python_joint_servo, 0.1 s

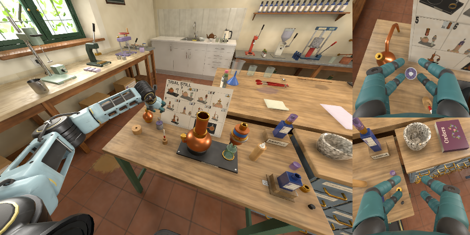R joints 72 107 -68 113 -101 62 -59, 449 -538 228, 54 -19 -82, -34 -94 0, 39, tips 19 -28 131, 19 28 131, -19 28 131, -19 -28 131. L joints 70 49 -66 87 -126 71 -47, 653 285 164, 57 5 -82, 9 -100 0, 26, tips 19 21 131, 19 -21 131, -19 -21 131, -19 21 131. Torso joints 681. Base. Head 16 41. Camera 134 23 589, 72 21 -66, 27 -96 0
right.servo_j([1.262, 1.859, -1.193, 1.970, -1.763, 1.075, -1.025])
right.gripper.move(0.039)
right.move_thumb(0.019, -0.028, 0.131)
right.move_index(0.019, 0.028, 0.131)
right.move_middle(-0.019, 0.028, 0.131)
right.move_ring(-0.019, -0.028, 0.131)
left.servo_j([1.225, 0.851, -1.156, 1.523, -2.203, 1.245, -0.827])
left.gripper.move(0.026)
left.move_thumb(0.019, 0.021, 0.131)
left.move_index(0.019, -0.021, 0.131)
left.move_middle(-0.019, -0.021, 0.131)
left.move_ring(-0.019, 0.021, 0.131)
torso.move(0.681)
base.move(0.000, 0.000, 0.000)
head.move(0.278, 0.717)

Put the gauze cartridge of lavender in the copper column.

left.servo_j([1.199, 0.841, -1.168, 1.498, -2.229, 1.205, -0.818])
left.move_ring(-0.019, 0.022, 0.131)
head.move(0.276, 0.717)
